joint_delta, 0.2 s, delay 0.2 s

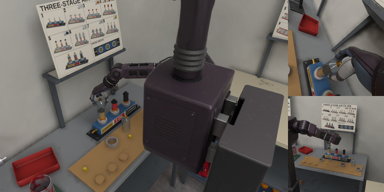R joints 44 50 -55 82 68 -47 -8, 553 -238 174, -1 0 -100, 86 51 -1, 38, tips 13 12 105, 20 63 105, 6 63 105, -9 36 47, -18 35 42. Torso joints 850. Base. Camera -91 410 852, 42 -70 -58, -85 -53 2

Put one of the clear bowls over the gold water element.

R482480496461499532474485t501513499i499493499m500494498r500500500l501499501 B500500500
